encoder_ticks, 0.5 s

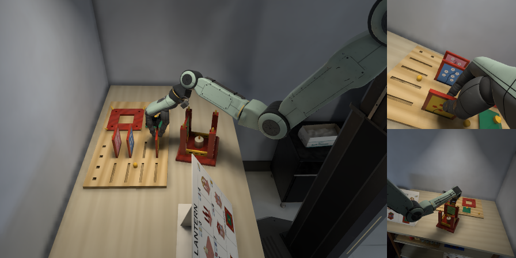R joints 54 20 78 29 -71 -31, 529 -411 111, 10 18 -98, 92 -38 3, 0, tips 20 44 149, 22 67 151, 8 52 89, -13 48 79. Torso joints 749. Base. Camera 648 402 846, -24 -71 -66, -96 29 3
2664,2281,2934,2383,1242,1699,0,20,44,149,22,67,151,8,52,89,-13,48,79,749,0,0,2048

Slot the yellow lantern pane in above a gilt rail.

2664,2282,2935,2383,1240,1701,0,20,52,146,23,58,148,8,52,82,-13,48,73,787,0,0,2048
